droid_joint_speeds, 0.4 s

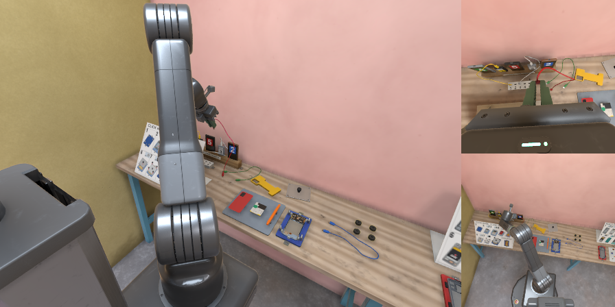R joints -44 45 81 -40 37 73, 615 350 274, 54 -2 -84, 0 -100 2, 8. Torso joints 439. Base. Camera -160 -235 711, 72 45 -52, 54 -84 2

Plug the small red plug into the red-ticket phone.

[0.01, 0.52, -0.68, 0.10, 0.09, -0.12, 1.00, 0.000, 0.000, 0.000, 0.000]
